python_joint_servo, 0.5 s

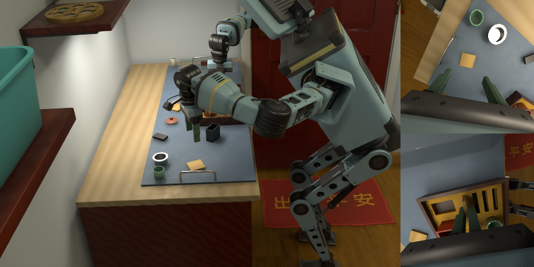R joints 140 36 -103 108 -78 83 151, 489 -149 69, 0 0 -100, -99 -15 0, 8. L joints 144 65 -95 95 100 -103 60, 507 418 155, 0 0 -100, 49 -87 0, 73. Torso joints 319. Base. Camera 204 1681 931, 18 -84 -52, -98 -17 -7
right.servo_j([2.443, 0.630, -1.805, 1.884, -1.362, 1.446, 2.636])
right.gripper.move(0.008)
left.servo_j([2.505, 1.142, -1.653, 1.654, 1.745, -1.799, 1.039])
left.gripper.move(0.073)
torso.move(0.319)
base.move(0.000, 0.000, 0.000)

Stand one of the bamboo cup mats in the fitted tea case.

right.servo_j([2.437, 0.630, -1.808, 1.887, -1.369, 1.441, 2.639])
right.gripper.move(0.000)
